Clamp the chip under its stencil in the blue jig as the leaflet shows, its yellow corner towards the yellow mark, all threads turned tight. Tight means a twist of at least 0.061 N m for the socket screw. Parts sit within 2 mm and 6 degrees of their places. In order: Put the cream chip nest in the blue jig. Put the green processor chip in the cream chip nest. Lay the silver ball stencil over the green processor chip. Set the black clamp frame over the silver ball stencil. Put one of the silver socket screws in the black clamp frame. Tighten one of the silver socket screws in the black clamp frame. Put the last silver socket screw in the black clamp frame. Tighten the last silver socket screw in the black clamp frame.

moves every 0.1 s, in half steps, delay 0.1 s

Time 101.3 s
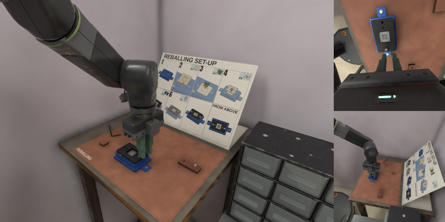C526 R485590366500600500559500580017e453467307

R523500487500402500500
R524500486500402500500
R527498487500404500500
R527498487500406500500
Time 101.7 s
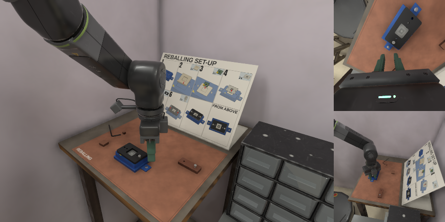C526 R490590363500600500489500599026e456467306

R528498488500404500500
R529498490500404500500
R529498490500404500500
R532498491500404500500
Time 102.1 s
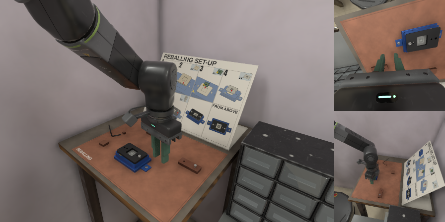C526 R497590361500600500426500567026e459468306

R533500492500406500500
R532500493500406500500
R531498496500404500500
R532496498502404499500
